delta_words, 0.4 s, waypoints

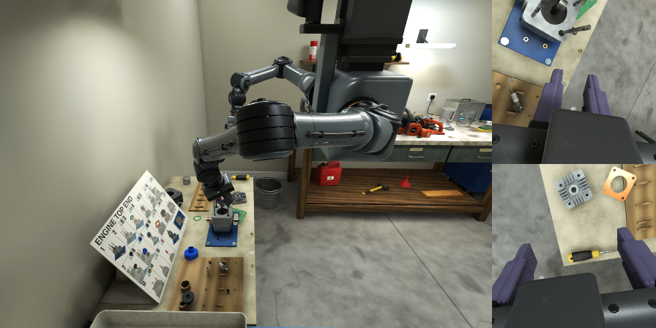R -40 467 1152, 1 97 -26, -100 2 3, 94. L -72 532 734, 21 87 45, 90 -35 25, 26. Base. Camera 772, 0 46 89, 100 0 0

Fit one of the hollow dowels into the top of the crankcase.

R left 1 down 3 away 2 ccw 1 tipleft 1 L left 29 down 116 away 15 tipaway 14 cw 17 tipleft 11 B500500500
